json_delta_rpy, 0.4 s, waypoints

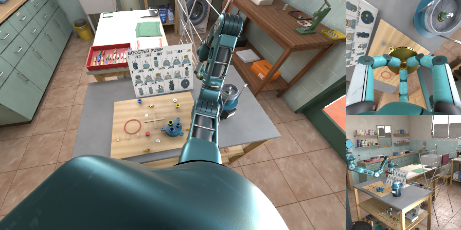R 583 201 305, 0 1 -100, -68 -74 0, 16, tips 0 -16 135, 14 8 136, -14 8 136. Base. Head 34 57. Camera 88 40 725, 45 31 -84, 56 -83 0

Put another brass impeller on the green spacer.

{"arm": {"position": {"x": 67.1, "y": -132.3, "z": -20.4}, "rotation": {"roll": -0.4, "pitch": 0.0, "yaw": -14.5}, "grip": 0.01, "thumb": {"thumb_x": 0.0, "thumb_y": 7.3, "thumb_z": -4.8}, "index": {"index_x": -13.9, "index_y": -6.0, "index_z": -9.3}, "middle": {"middle_x": 15.0, "middle_y": -6.0, "middle_z": -11.0}}}
